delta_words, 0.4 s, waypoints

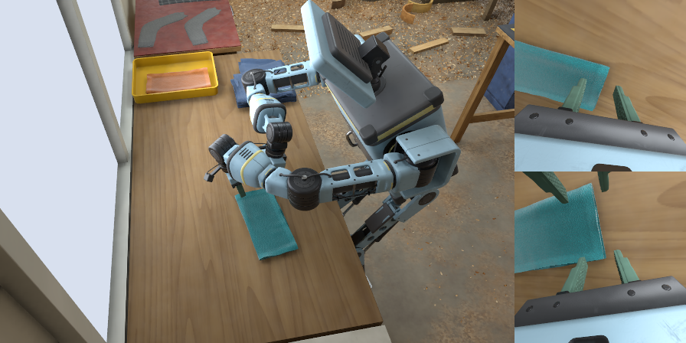R 38 1142 965, -16 97 -16, -33 10 94, 47. L -63 1145 927, 23 97 0, -34 8 94, 48. Base. Camera 1198, 0 75 66, 100 0 0

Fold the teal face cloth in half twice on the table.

R left 2 down 37 near 2 ccw 1 tipright 3 close 1 L right 1 down 35 tipnear 1 tipleft 1 B500500500
